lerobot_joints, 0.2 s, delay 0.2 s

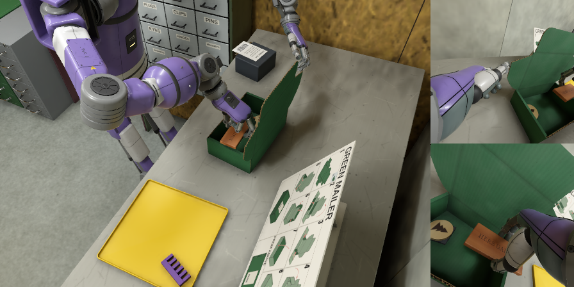R joints 100 37 -105 116 39 -74 93, 472 -76 120, 0 0 -100, 100 -2 0, 47, tips 15 14 124, 24 76 125, 7 77 125, -10 42 56. L joints 99 68 -109 93 145 -28 -13, 489 221 150, -16 -69 -70, -98 18 5, 0, tips 64 -96 80, 23 -81 105, 5 -84 111, -13 -78 105. Torso joints 505. Base. Camera 799 -704 914, -35 53 -77, 87 50 -5
{"right_j1.pos": 99.6, "right_j2.pos": 37.0, "right_j3.pos": -105.2, "right_j4.pos": 115.7, "right_j5.pos": 39.3, "right_j6.pos": -73.6, "right_j7.pos": 92.7, "right_grip.pos": 49, "right_thumb_x.pos": 14.9, "right_thumb_y.pos": 14.5, "right_thumb_z.pos": 124.2, "right_index_x.pos": 23.6, "right_index_y.pos": 76.5, "right_index_z.pos": 125.1, "right_middle_x.pos": 6.6, "right_middle_y.pos": 76.9, "right_middle_z.pos": 125.4, "right_ring_x.pos": -9.9, "right_ring_y.pos": 42.2, "right_ring_z.pos": 55.7, "left_j1.pos": 99.0, "left_j2.pos": 68.3, "left_j3.pos": -108.9, "left_j4.pos": 92.8, "left_j5.pos": 145.0, "left_j6.pos": -27.9, "left_j7.pos": -12.6, "left_grip.pos": 0, "left_thumb_x.pos": 64.1, "left_thumb_y.pos": -95.9, "left_thumb_z.pos": 79.9, "left_index_x.pos": 22.9, "left_index_y.pos": -80.5, "left_index_z.pos": 104.5, "left_middle_x.pos": 5.1, "left_middle_y.pos": -84.4, "left_middle_z.pos": 111.5, "left_ring_x.pos": -13.3, "left_ring_y.pos": -77.9, "left_ring_z.pos": 105.4, "t1.pos": 505.0, "forward.pos": 0.0, "left.pos": 0.0, "turn_left.pos": 0.0}

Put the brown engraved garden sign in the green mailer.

{"right_j1.pos": 92.0, "right_j2.pos": 27.9, "right_j3.pos": -107.5, "right_j4.pos": 105.7, "right_j5.pos": 32.2, "right_j6.pos": -71.5, "right_j7.pos": 97.4, "right_grip.pos": 34, "right_thumb_x.pos": 15.9, "right_thumb_y.pos": 29.3, "right_thumb_z.pos": 122.1, "right_index_x.pos": 22.8, "right_index_y.pos": 68.9, "right_index_z.pos": 124.1, "right_middle_x.pos": 6.5, "right_middle_y.pos": 68.9, "right_middle_z.pos": 123.8, "right_ring_x.pos": -9.8, "right_ring_y.pos": 42.3, "right_ring_z.pos": 55.6, "left_j1.pos": 98.9, "left_j2.pos": 68.4, "left_j3.pos": -108.9, "left_j4.pos": 92.8, "left_j5.pos": 145.1, "left_j6.pos": -27.9, "left_j7.pos": -12.7, "left_grip.pos": 0, "left_thumb_x.pos": 64.1, "left_thumb_y.pos": -95.9, "left_thumb_z.pos": 79.9, "left_index_x.pos": 23.0, "left_index_y.pos": -80.6, "left_index_z.pos": 104.5, "left_middle_x.pos": 5.1, "left_middle_y.pos": -83.9, "left_middle_z.pos": 110.7, "left_ring_x.pos": -13.3, "left_ring_y.pos": -78.1, "left_ring_z.pos": 105.5, "t1.pos": 504.9, "forward.pos": 0.0, "left.pos": 0.0, "turn_left.pos": 0.0}
